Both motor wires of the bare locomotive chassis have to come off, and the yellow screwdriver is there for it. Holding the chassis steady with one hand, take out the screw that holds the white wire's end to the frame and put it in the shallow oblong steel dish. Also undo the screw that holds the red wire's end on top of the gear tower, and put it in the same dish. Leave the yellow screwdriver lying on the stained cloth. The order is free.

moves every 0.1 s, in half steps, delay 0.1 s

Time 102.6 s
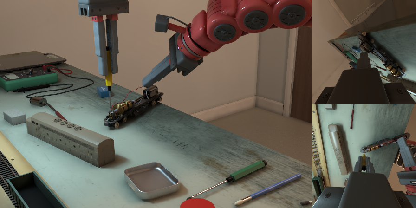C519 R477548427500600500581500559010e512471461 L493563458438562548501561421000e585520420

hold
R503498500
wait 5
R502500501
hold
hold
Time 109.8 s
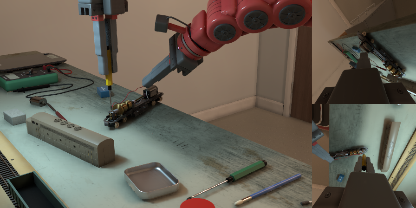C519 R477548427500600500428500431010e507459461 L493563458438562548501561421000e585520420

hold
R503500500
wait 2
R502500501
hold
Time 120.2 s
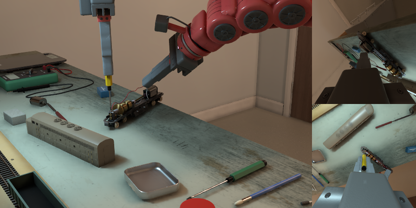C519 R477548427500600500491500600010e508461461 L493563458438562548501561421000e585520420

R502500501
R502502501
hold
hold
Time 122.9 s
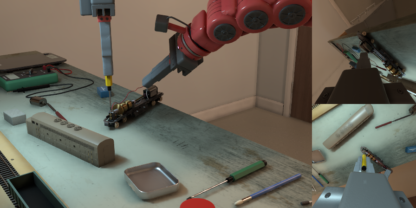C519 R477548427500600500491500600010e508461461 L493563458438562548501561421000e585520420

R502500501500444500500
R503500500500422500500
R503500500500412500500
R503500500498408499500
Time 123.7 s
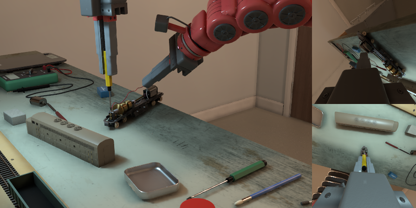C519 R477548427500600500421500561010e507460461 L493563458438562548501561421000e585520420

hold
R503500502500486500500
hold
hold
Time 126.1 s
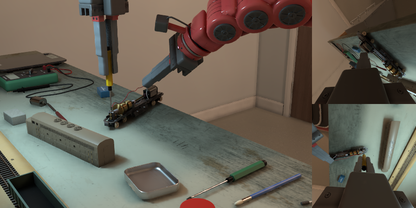C519 R477548427500600500430500428010e507459461 L493563458438562548501561421000e585520420

R502500501500408500500
R502500501500408500500
R502500501500406500500
R502500501500412500500
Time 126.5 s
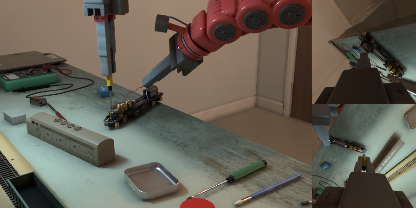C519 R477548427500600500474500403010e507459461 L493563458438562548501561421000e585520420

R502500501500436500500
hold
hold
hold
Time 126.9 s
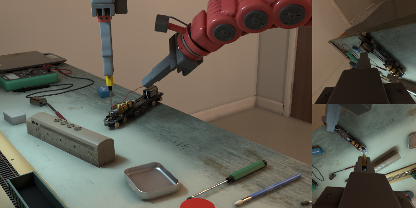C519 R477548427500600500508500400010e507459461 L493563458438562548501561421000e585520420

hold
hold
R502494501
R502488501
hold
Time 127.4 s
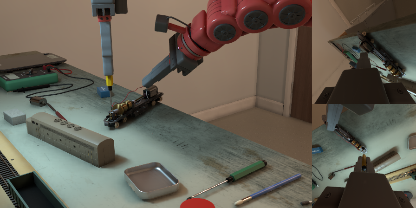C519 R477548427500600500509500400010e507459461 L493563458438562548501561421000e585520420

hold
hold
hold
R503500500
R503502500500506500500
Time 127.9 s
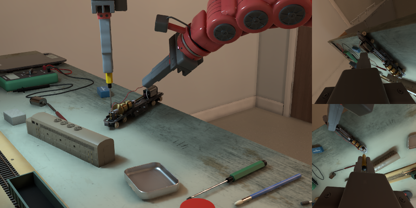C519 R477547427500600500508500400010e507458462 L493563458438562548501561421000e585520420

R503502500500542500500
R503500500500584500500
R503500500500618500500
R502498501500632500500e500506497
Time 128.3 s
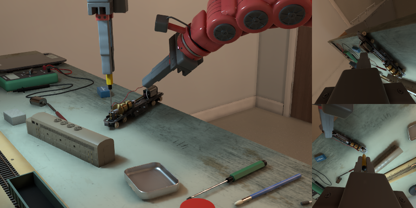C519 R477548427500600500481500402010e507458461 L493563458438562548501561421000e585520420

R502498501500638500500
R500498500500640500500
R503498500500640500500
R503498500500640500500
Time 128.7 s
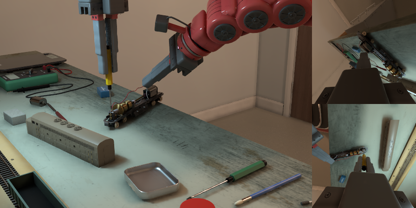C519 R477548427500600500418500443010e507459462 L493563458438562548501561421000e585519420

R503496500500640500500
R502498501500640500500
R503498500501640498500
R503498500501638498500e498512496
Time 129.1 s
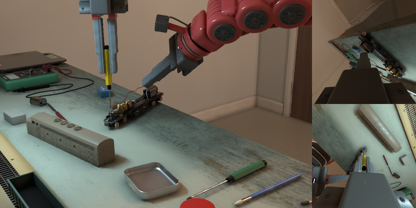C519 R477548427500600500402500517010e507459461 L493563458438562548501561421000e585519420

R503498500500638500500
R502498501500640500500
R500496503500640500500
R502496501500632500500
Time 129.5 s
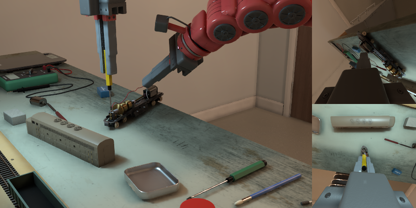C519 R477548427500600500442500582010e508460462 L493563458438562548501561421000e585520420

R500498500500596500500
hold
R503500500500522500500
hold
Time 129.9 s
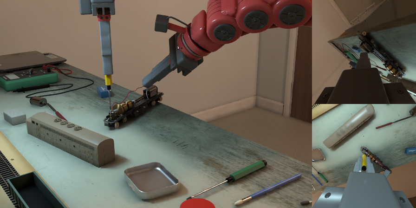C519 R477548427500600500489500599010e508461462 L493563458438562548501561421000e585520420

hold
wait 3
R503500500
hold
hold
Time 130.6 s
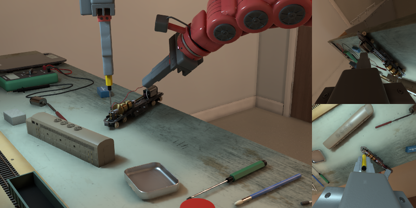C519 R477548427501600500491500600010e508462462 L493563458438562548501561421000e585520420

R503502500
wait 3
R500500500
R502500501500496500500
R502500501499472502500
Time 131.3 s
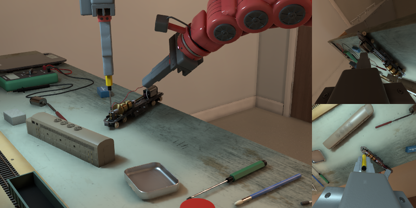C519 R477548427501600500491500600010e508462462 L493563458438562548501561421000e585520420

R502500501499444502500
R502500501500420500500
R500500500500410500500
R501500498500408500500
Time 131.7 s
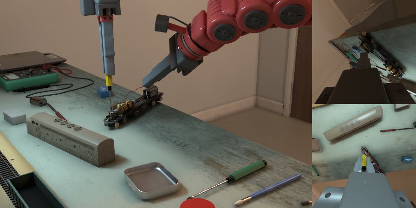C519 R477548427500600500462500592010e508461462 L493563458438562548501561421000e585520420

R501500498500406500500
R503500500500406500500
R500498503500406500500
R500498503500408500500
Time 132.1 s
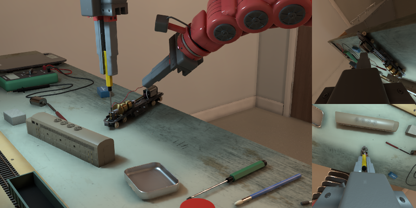C519 R477548426501600500421500561010e507460461 L493563458438562548501561421000e585520420

R500498503499408502500
R502500501500408503500
R502500501502412501500
R503500502500436500500
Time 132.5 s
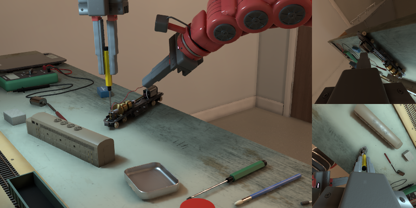C519 R477548427500600500401500513010e507459461 L493563458438562548501561421000e585520420

R502500501500464500500
hold
hold
hold
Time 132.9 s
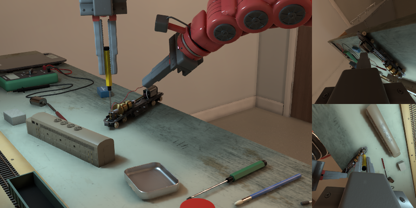C519 R477548427500600500400500491010e507459461 L493563458438562548501561421000e585520420

hold
hold
hold
R504500501500472500500
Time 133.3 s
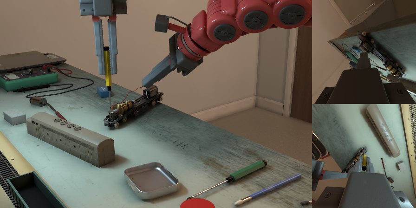C519 R477548427500600500400500491010e507459461 L493563458438562548501561421000e585520420

R504500501500442500500
R504500501500420500500
R503500500500410500500
R503500500500408500500
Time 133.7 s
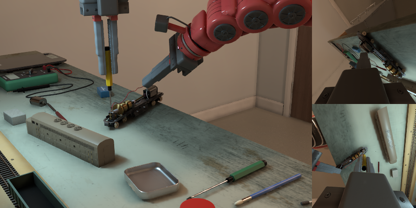C519 R477548427500600500408500462010e507459461 L493563458438562548501561421000e585520420

R503500500500406500500
R503500500500406500500
R502500501500406500500
R502500501500408500500
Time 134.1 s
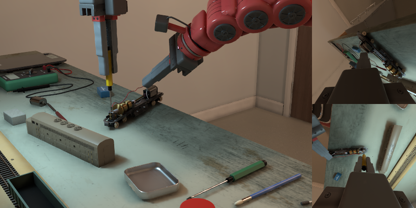C519 R477548427500600500439500420010e507459461 L493563458438562548501561421000e585520420

R502500501500408500500
R503500500500408500500
R503500500502412501500
R503500500500436500500
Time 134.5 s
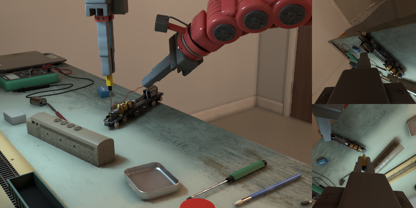C519 R477548427500600500487500401010e507459461 L493563458438562548501561421000e585520420

R502500501500464500500
hold
hold
hold
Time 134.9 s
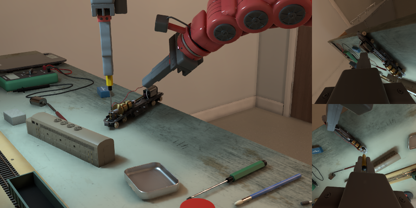C519 R477548427500600500508500400010e507459461 L493563458438562548501561421000e585520420

hold
R503494500
R503488500
hold
